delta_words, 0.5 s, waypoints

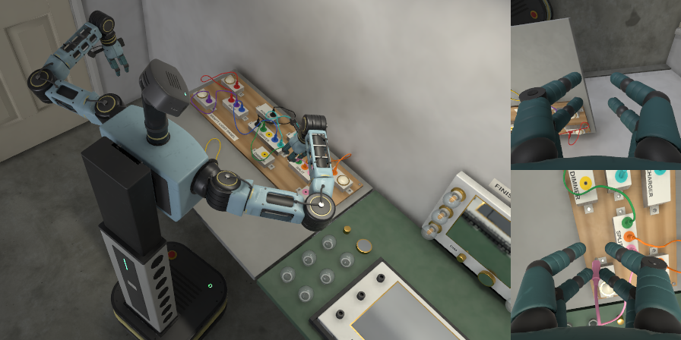R 236 1311 1102, -13 96 23, 87 0 49, 22, tips 19 -19 131, 19 19 131, -19 11 129, -19 -11 129. L -447 1271 1476, 12 99 8, -54 0 84, 33, tips 19 25 131, 19 -25 131, -19 -25 131, -19 24 131. Base. Camera 1500, 6 79 61, 100 -7 0

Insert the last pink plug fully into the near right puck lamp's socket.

R right 44 down 4 near 28 tipnear 19 cw 18 tipright 7 open 1t500500500i500500500m500483492r500517492 L right 0i500500500r500500500 B500500500
